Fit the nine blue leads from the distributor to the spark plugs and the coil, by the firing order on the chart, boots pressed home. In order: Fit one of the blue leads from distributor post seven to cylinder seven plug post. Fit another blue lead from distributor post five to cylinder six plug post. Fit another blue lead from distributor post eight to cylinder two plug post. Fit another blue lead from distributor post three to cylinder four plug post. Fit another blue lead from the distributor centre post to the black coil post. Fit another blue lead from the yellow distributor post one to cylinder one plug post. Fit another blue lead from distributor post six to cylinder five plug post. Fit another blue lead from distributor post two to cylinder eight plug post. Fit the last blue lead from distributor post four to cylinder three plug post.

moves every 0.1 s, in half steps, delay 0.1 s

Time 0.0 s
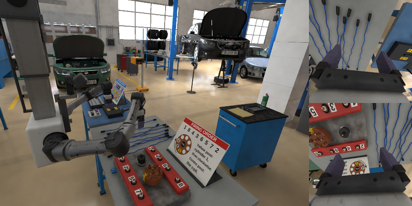C522 R476637491500600500452500588094e458627419 L402645580500600500452500588094e344636625

hold
R500498500 L500498500
R500490500e500490500 L500490500e500490500
R500478500e500478500 L500478500e500478500
R500468500e500466500 L500468500e500466500
R500460500e500460500 L500460500e500460500
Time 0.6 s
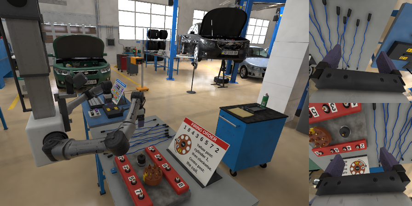C522 R476634490500600500452500588094e458623420 L402642580500600500452500588094e344631625

R500450500e501454502 L500452500e502454499
R500446500e499450504 L500446500e502450499
R500448500e499452502 L500448500e502452499
R500454500e501456502 L500454500e502456499
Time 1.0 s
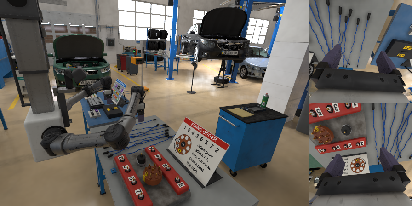C522 R476623490500600500452500588094e458613420 L402631580500600500452500588094e344621624

R500458500e500456500 L500458500e500456500
R500458500e500456500 L500458500e500456500
R500456500e500456500 L500456500e500456500
R500456500e500456500 L500454500e500456500
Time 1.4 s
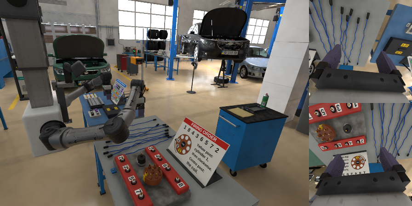C522 R476614490500600500452500588094e458604420 L402622580500600500452500588094e344612624

R500458500e500458500 L500458500e500456500
R500458500e500458500 L500458500e500458500
R500460500e500458500 L500460500e500460500
R500460500e500458500 L500460500e500460500
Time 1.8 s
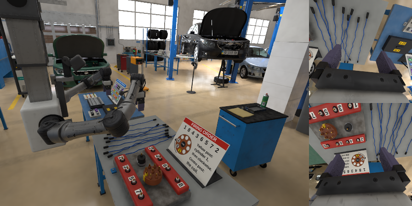C522 R476606490500600500452500588094e458597420 L402614580500600500452500588094e344605624

R500458500e500458500 L500458500e500458500
R500458500e500458500 L500458500e500458500
R500458500e500458500 L500458500e500458500
R500458500e500458500 L500458500e500458500
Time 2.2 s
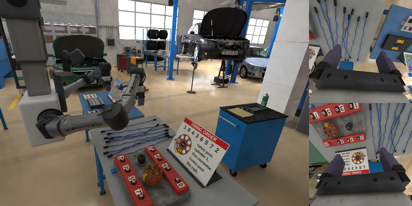C522 R476596490500600500452500588094e458586420 L402604580500600500452500588094e344594624

R500460500e500458500 L500460500e500458500
R500460500e500460500 L500460500e500458500
R500460500e500460500 L500460500e500460500
R500464500e502462499 L500464500e498462501
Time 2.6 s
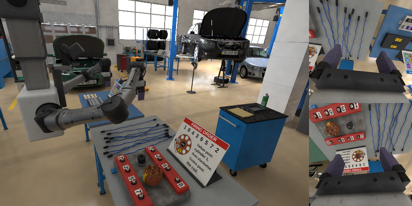C522 R476588490500600500452500588094e458579420 L402596580500600500452500588094e344588624

R500474500e501468498 L500474500e499468502
R500486500e501482498 L500486500e497484503
Le500494500
R500500500 L500500500
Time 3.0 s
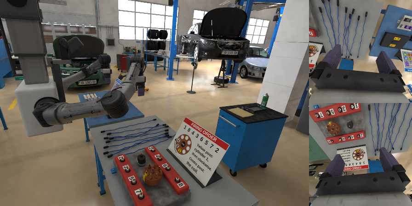C522 R476583491500600500452500588094e458573419 L402591580500600500452500588094e344581625

hold
hold
hold
R500498500 L500498500
R500490500e500490500 L500490500e500492500
